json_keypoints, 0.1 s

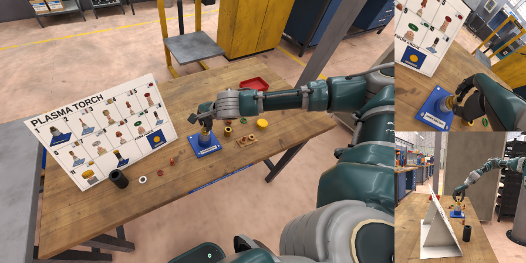R 504 -237 127, 0 0 -100, 100 0 0, 23, tips 15 28 124, 24 66 126, 6 66 125, -10 40 66, -21 39 60. Base. Head -24 53. Camera 121 -35 657, 55 -24 -80, -40 -92 0
{"arm": {"points": [504.3, -236.7, 247.3, 482.8, -236.9, 127.3, 525.9, -236.8, 127.4], "thumb": [15.1, 27.7, 124.5], "index": [23.7, 65.8, 125.8], "middle": [6.0, 65.7, 125.5], "ring": [-10.2, 40.0, 65.7], "little": [-21.2, 38.6, 60.0]}, "base": [0.0, 0.0, 0.000], "head": [-0.413, 0.918]}

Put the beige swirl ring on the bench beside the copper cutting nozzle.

{"arm": {"points": [504.4, -236.7, 247.3, 487.8, -236.9, 127.3, 521.1, -236.9, 127.4], "thumb": [15.1, 32.7, 124.5], "index": [23.7, 58.8, 125.8], "middle": [6.0, 60.7, 125.5], "ring": [-10.3, 39.9, 65.7], "little": [-20.9, 38.6, 60.0]}}
